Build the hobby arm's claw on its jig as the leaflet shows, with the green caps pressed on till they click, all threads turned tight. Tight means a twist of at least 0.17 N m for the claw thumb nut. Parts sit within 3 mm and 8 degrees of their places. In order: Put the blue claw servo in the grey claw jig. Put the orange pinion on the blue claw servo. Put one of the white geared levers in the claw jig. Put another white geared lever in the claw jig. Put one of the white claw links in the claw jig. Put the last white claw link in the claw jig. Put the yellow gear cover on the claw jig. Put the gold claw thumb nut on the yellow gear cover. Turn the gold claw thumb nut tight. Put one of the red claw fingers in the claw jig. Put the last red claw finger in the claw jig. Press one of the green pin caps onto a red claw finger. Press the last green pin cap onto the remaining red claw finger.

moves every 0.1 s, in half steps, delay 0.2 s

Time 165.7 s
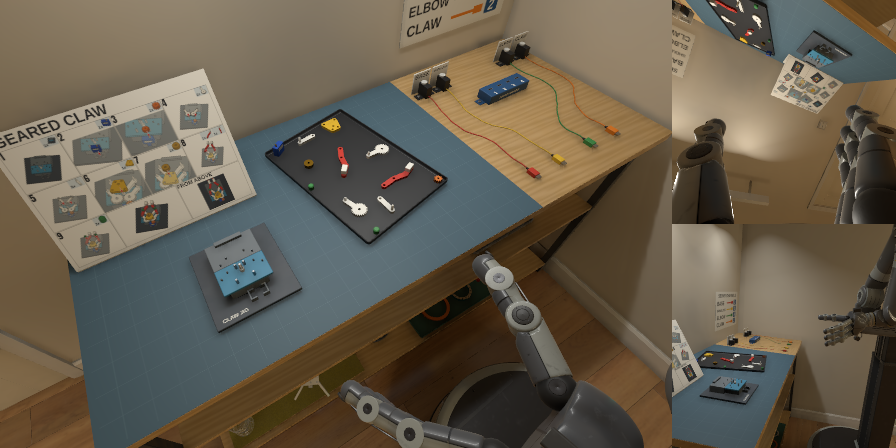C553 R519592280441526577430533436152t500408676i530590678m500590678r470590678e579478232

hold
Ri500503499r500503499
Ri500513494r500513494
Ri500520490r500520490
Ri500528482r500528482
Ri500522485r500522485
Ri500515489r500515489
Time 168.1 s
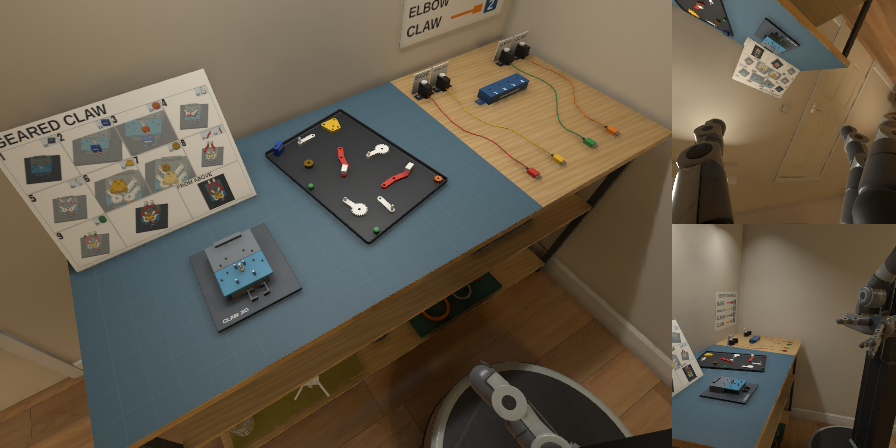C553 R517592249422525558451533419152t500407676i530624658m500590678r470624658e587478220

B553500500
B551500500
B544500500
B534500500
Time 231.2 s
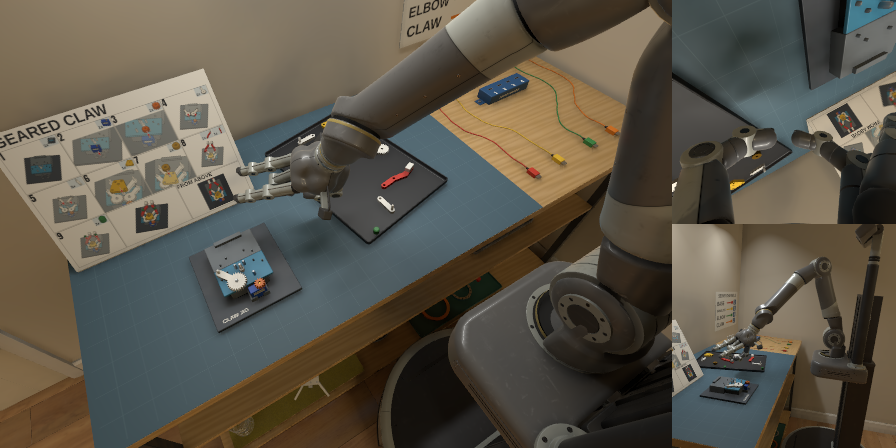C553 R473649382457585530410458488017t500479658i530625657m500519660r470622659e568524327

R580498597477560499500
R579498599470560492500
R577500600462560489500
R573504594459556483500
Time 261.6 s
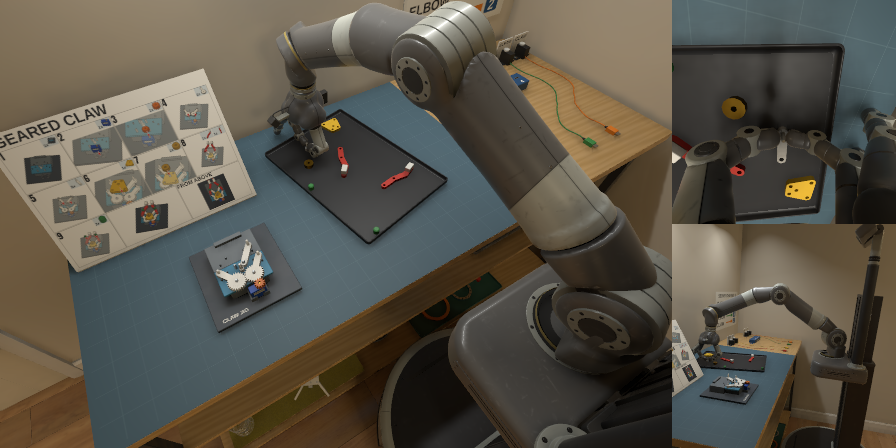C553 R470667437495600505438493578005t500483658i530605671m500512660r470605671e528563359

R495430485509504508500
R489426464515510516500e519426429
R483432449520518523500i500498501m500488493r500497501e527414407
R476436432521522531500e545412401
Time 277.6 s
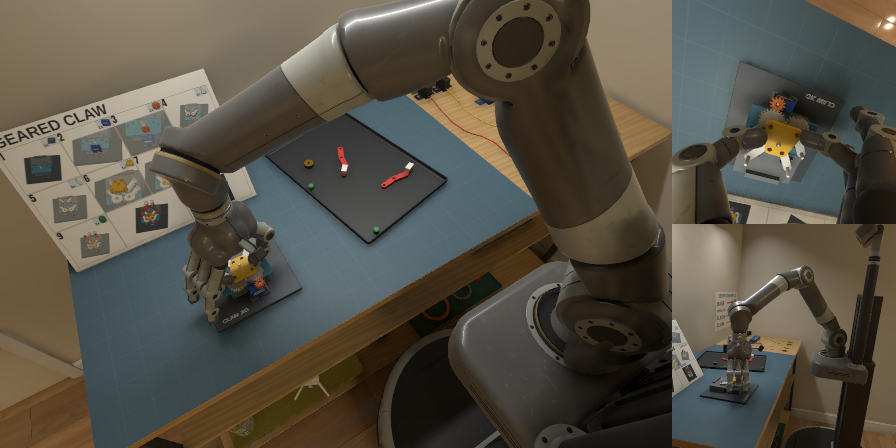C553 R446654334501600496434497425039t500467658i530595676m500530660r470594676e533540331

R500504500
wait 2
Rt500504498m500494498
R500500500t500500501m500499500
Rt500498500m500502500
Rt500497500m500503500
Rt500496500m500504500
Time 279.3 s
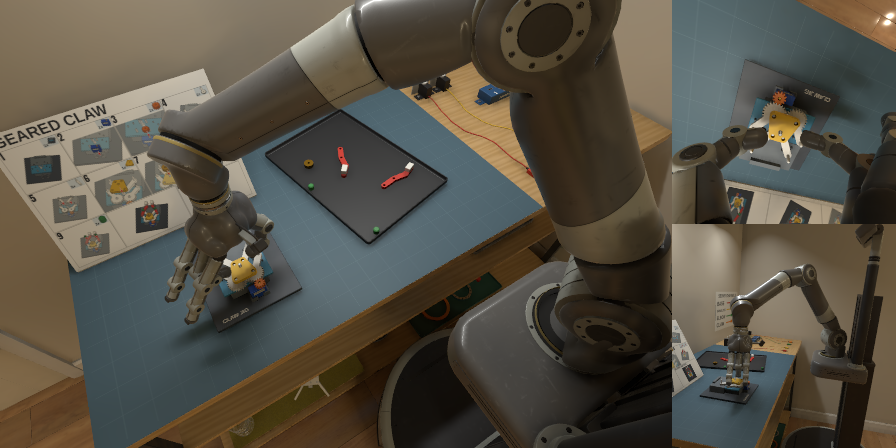C553 R446646336496600497434495425037t500470658i530624658m500530660r470624658e539536329

R533494578523496544500t500501500i500500501m500498500r500500499
R532502585526496538500t500500499i500499501m500497499r500499501
R534502595528496532500t500503499i500494505m500493498r500495504
R533502600526496519500t500501500i500499501m500498500r500501500
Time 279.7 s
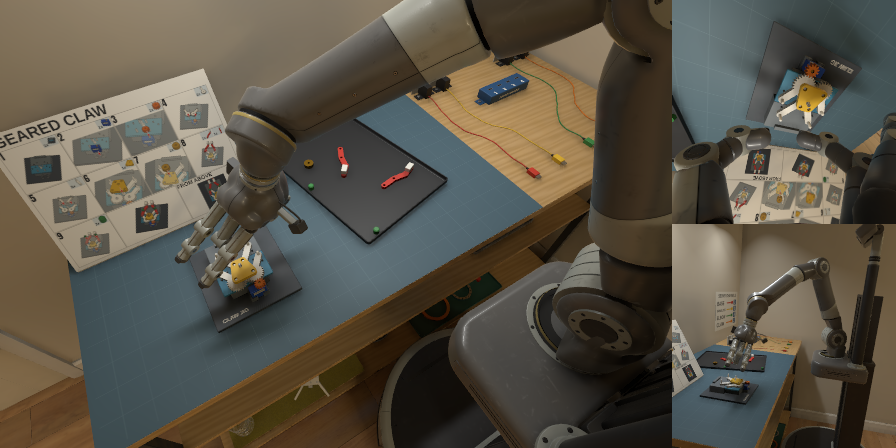C553 R451640351465593511439486422030t500472657i530625657m500526659r470624658e558526323

R532502601520498504500t500500501i500504497m500502501r500501499
R531502603515498495500i500505496
R531500603514498493500i500504497
R532500604507498485500
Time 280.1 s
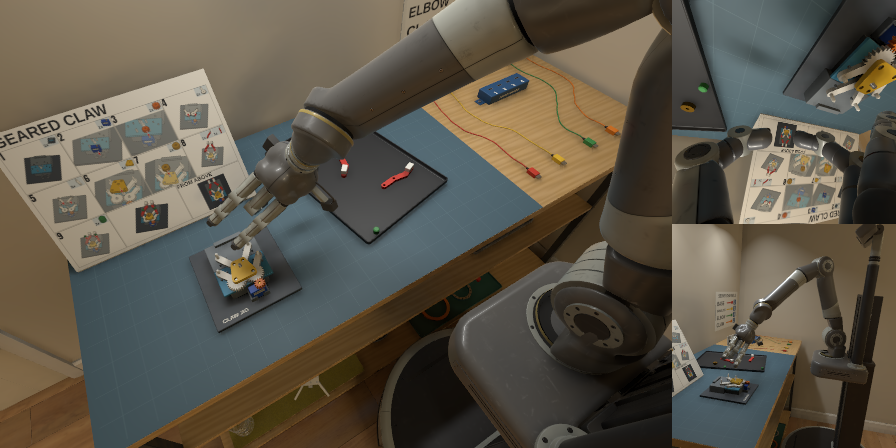C553 R458640373451583526443492418025t500473657i530621660m500522659r470623658e565524323

R531500603498498475500
R525500600489498467500
R521504589481496463500
R519512582477496462500e445556577
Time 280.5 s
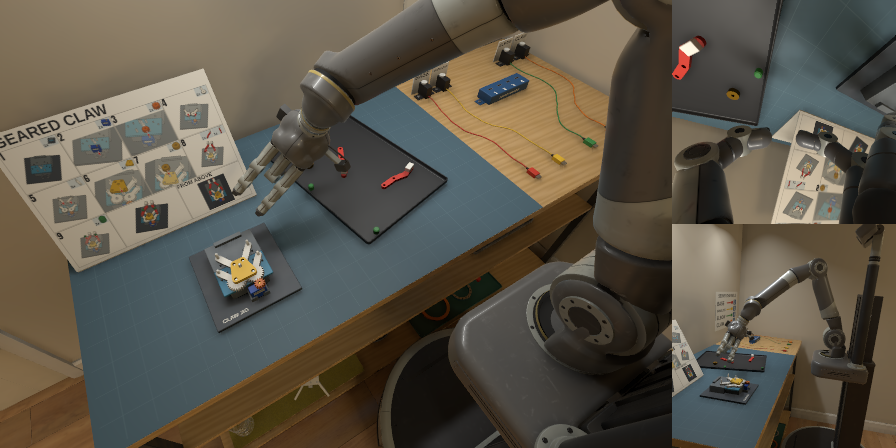C553 R465641396461587529445503417028t500473658i530624658m500525660r470624657e564527333

R517530572473498464500e425568570
R512546560472498465500e413580565
R506558542478498473500e426574553
R502562523486498485500e452558538
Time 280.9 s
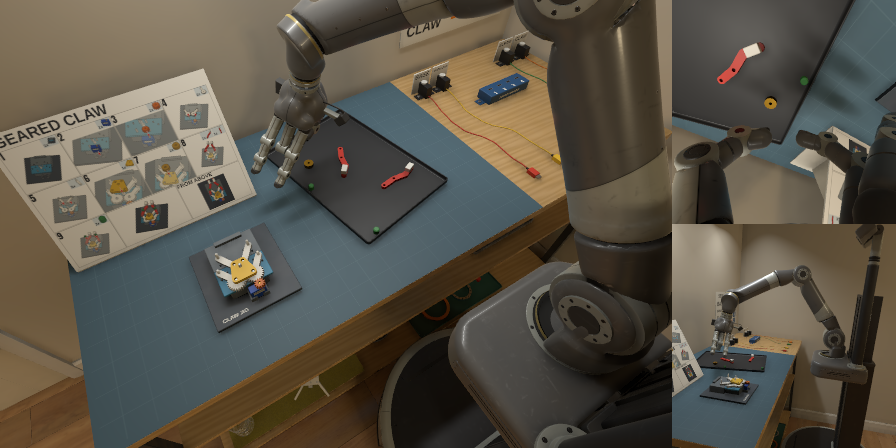C553 R471644414486598512448503414029t500473658i530624658m500525660r470624657e552539350

R503546508495500493500e476534522
R502526501500500497500
R498510499
R498504499
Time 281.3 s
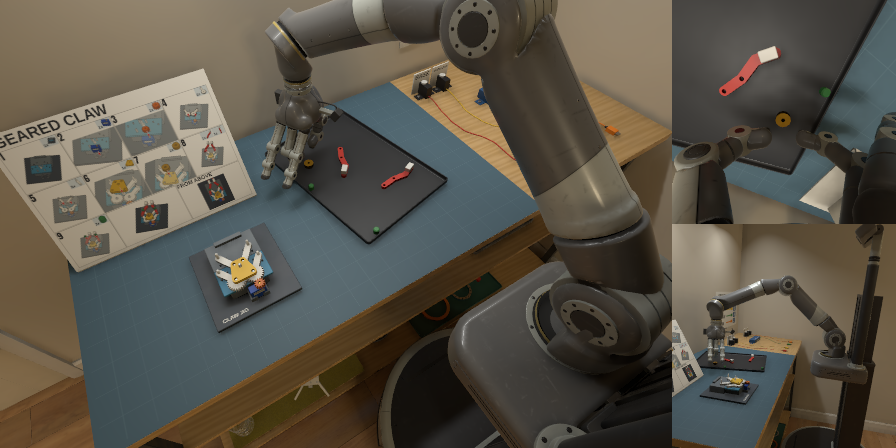C553 R472656421500600499450499414029t500473658i530624658m500525660r470624657e541552359

hold
hold
hold
hold
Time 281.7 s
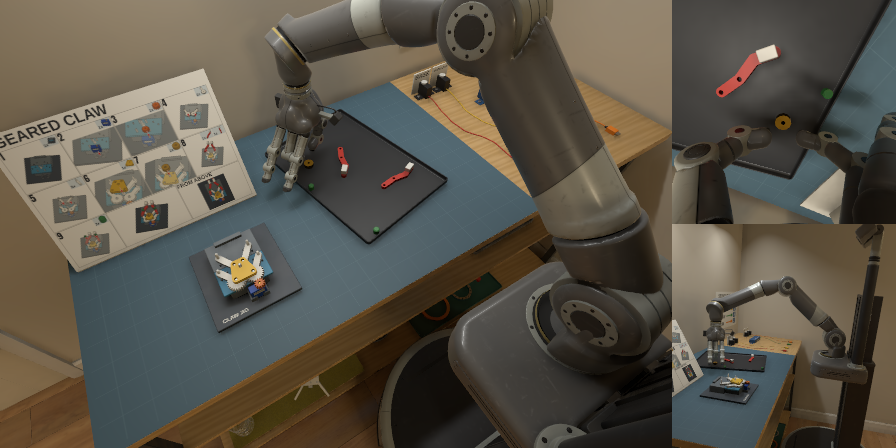C553 R472658420500600500450500414029t500473658i530624658m500525660r470624657e541553359

hold
R500506500
R503514500
R503526500
R501532498t500505500m500496501
R500528500t500506500
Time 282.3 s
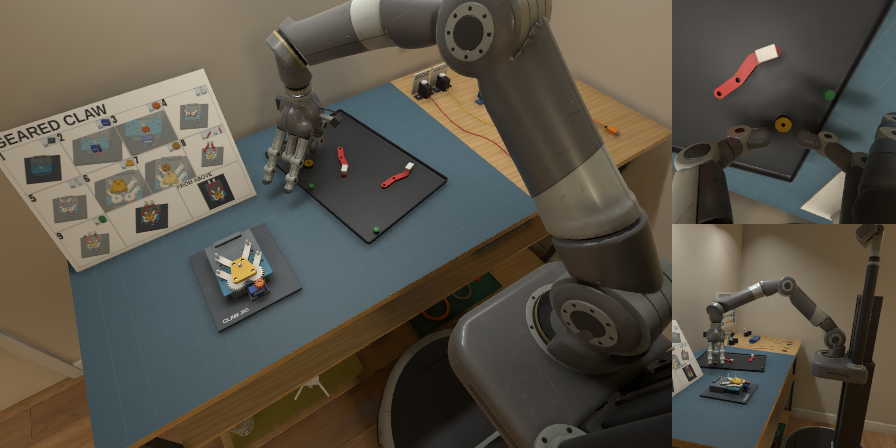C553 R472660420500600500450500414029t500473658i530624658m500525660r470624657e541553360

R500518500m500495500
R500508500t500504500m500494500
Rt500503500m500494500
Rm500495500
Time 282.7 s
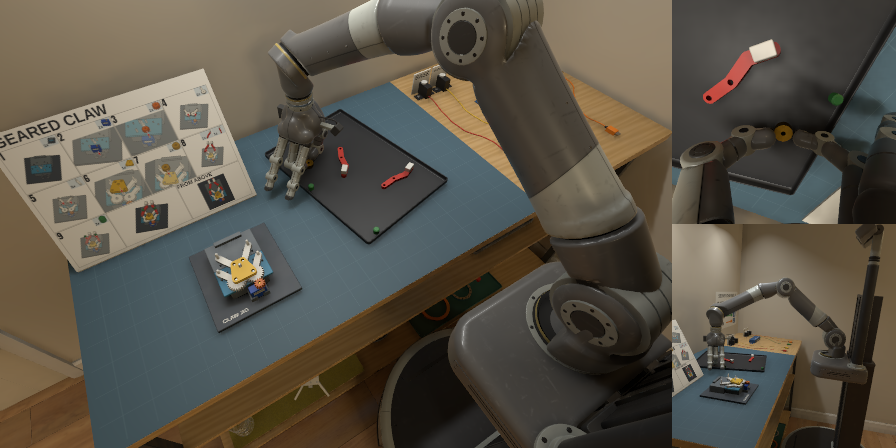C553 R472665420500600500450500414019t500478658i530624658m500521660r470624657e540555361

Rt500499499m500498499
Rt500502497i500498501m500494496r500496504
Rt500505496i500494505m500490494r500493506
Rt500507496i500491507m500489494r500493506
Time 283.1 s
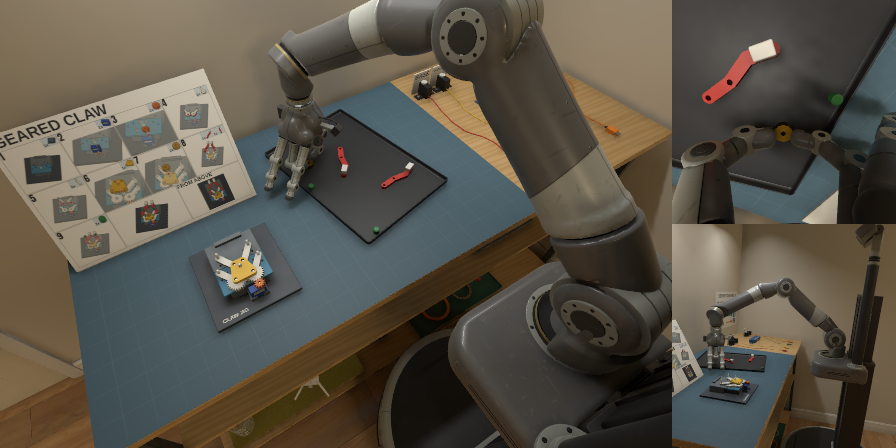C553 R472665420500600500450500414016t500478659i530624658m500518661r470624657e540555361

Rt500508496i500492506m500488494r500492506
Ri500495504r500492506
Ri500498501r500492506
Rr500492505
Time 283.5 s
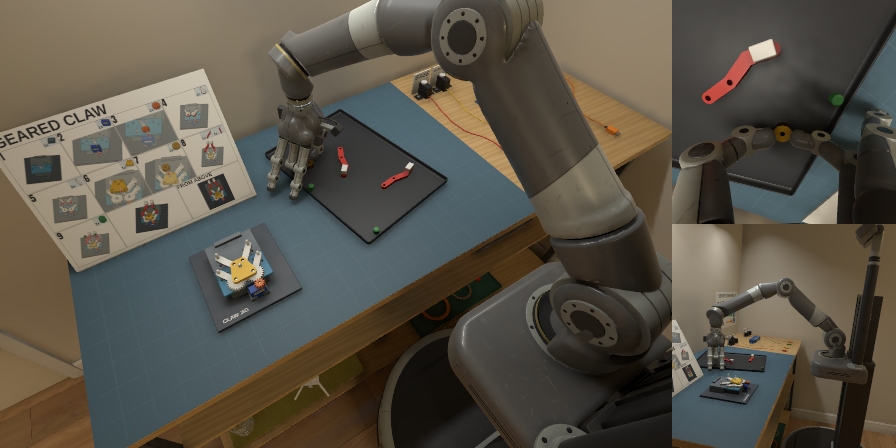C553 R472665420500600500450500414016t500478658i530610669m500517660r470616664e540555361

Ri500499500r500492505
R500498500i500496503r500492505
R500490500i500493504r500492505
R501476498
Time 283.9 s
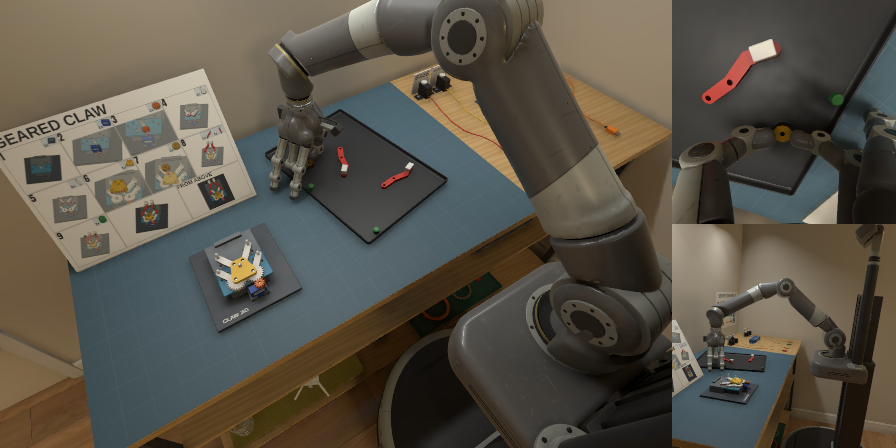C553 R472665420500600500450500414016t500478658i530608670m500517660r470606671e540555361

R500452494505500504500i500499500r500497502
R498432487508498509500i500499500
R493424468518494518500i500497501
R488430450526492525500r500501499
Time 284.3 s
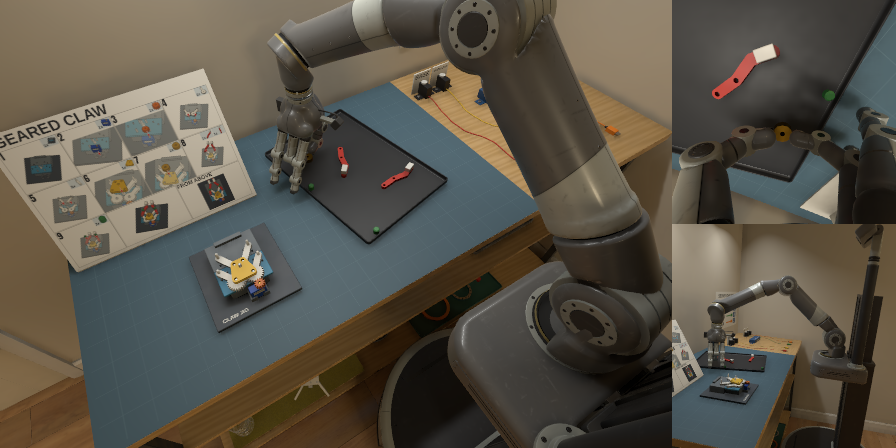C553 R472657420498600502450501413016t500478658i530603673m500517660r470600675e541552359

R483440433529490530500i500495502
R480454422531486534500i500495502
R477468412530484536500r500498500
R474484404524482531500
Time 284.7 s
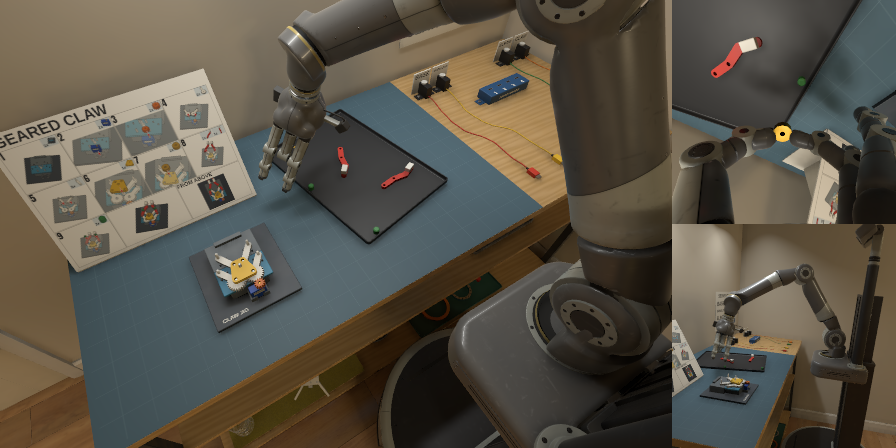C553 R468643408476595521455509411016t500478658i530598675m500517660r470601674e553535343

R471498402517480523500m500489495r500496502
R467502403510480513500t500508496m500489495r500496502
R465500402502480504500
R465500402497480500500
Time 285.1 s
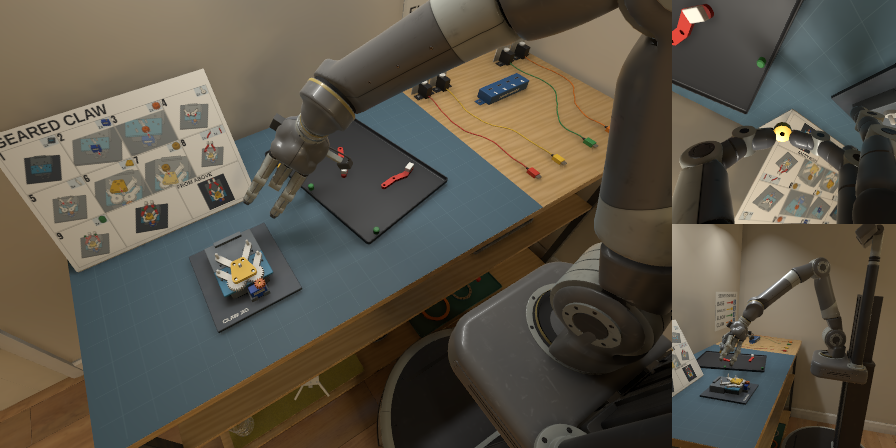C553 R462640387454583531465516407015t500478658i530595676m500517660r470598675e563526326

R467500403495482493500
R466498405490482481500
R461498407485482471500
R462500415483482462500
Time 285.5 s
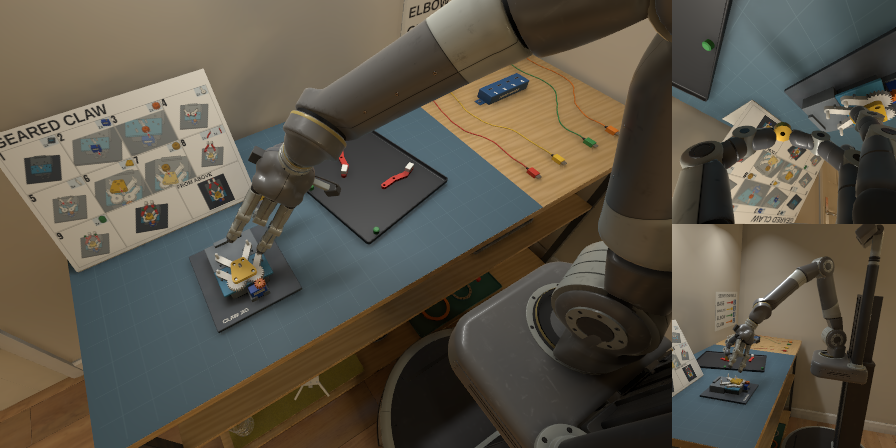C553 R454640365453585523479515403015t500478658i530595676m500517660r470595676e563524321

R465502420481482455500
R467510427482486453500
R473522440484488454500
R481534460489492467500
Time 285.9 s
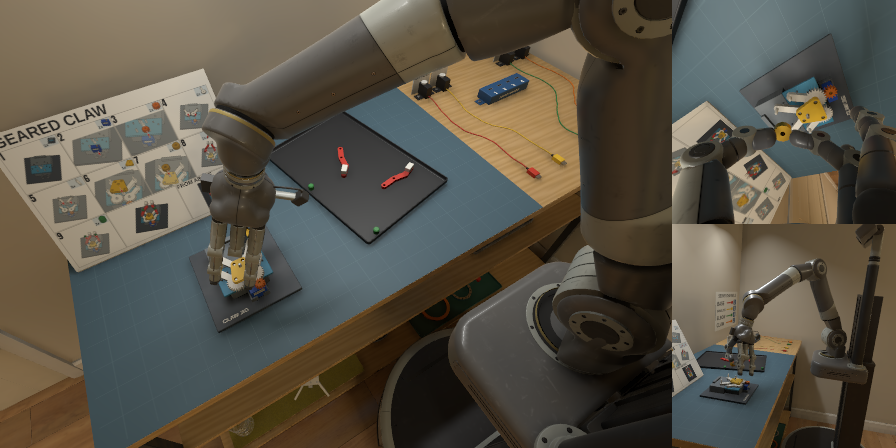C553 R447640346478597507496506400015t500478658i530595676m500517660r470595676e552529325

R490538481494496482500
R497526495497500492500
R500514500
R502506501500500500500
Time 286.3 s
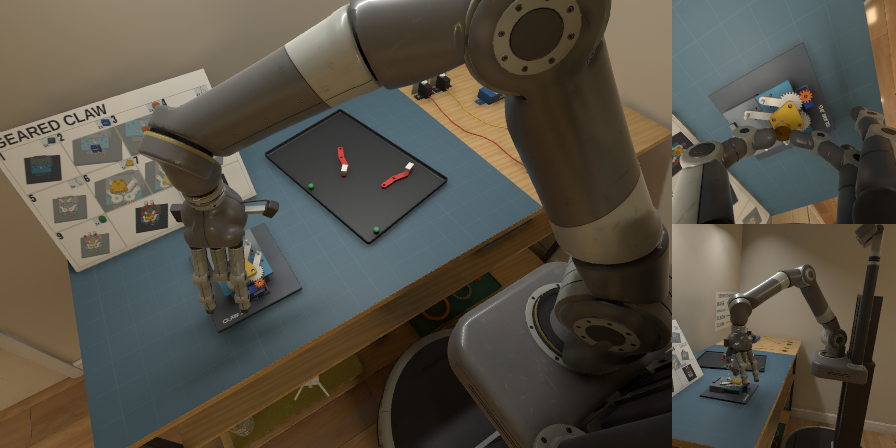C553 R444647338499600500502500400015t500478658i530595676m500517660r470595676e536539330

hold
hold
hold
hold
